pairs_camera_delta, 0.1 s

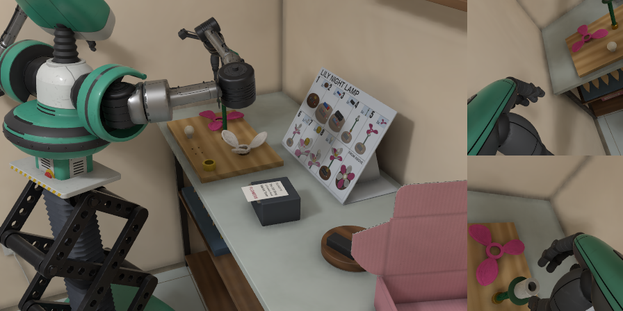R -38 -257 1757, 4 88 47, 44 -44 78, 42, tips 15 18 125, 24 75 126, 6 75 126, -10 40 66, -22 40 60. L -536 -358 1785, 4 88 47, -84 28 -46, 96, tips 15 12 123, 21 -106 124, 4 -106 125, -13 -107 122, -28 -104 102. Base. Camera 1649, -4 -88 -47

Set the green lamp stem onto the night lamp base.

R: position x=+0 y=+3 z=+1 thumb thumb_x=+0 thumb_y=+0 thumb_z=+0 index index_x=+0 index_y=+1 index_z=+0 middle middle_x=+0 middle_y=+0 middle_z=+0 ring ring_x=+0 ring_y=+0 ring_z=+0 little little_x=+0 little_y=+0 little_z=+0 | L: position x=+0 y=+0 z=+0 | base forward=+0 left=+0 turn_left=+0.0
